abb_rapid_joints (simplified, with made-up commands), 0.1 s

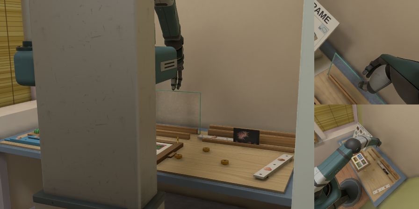R joints -9 70 58 15 8, 800 138 1019, 0 8 -100, 100 5 0, 22, tips 15 28 124, 21 65 125, 4 66 125. Torso joints 847. Base. Camera -751 -404 1259, 91 37 -19, 37 -93 -1
MoveAbsJ [-9.1,69.9,57.8,15.0,7.5], v10, fine, tool0;
g_MoveTo 22.2;
Set_thumb [15.1,28.2,124.2];
Set_index [20.7,65.2,125.4];
Set_middle [4.1,65.5,125.5];
Set_torso [847.3];
Set_base [0.0,0.0,0.0];

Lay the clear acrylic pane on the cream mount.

MoveAbsJ [-9.1,70.0,57.6,15.0,7.5], v10, fine, tool0;
Set_thumb [15.2,28.1,124.9];
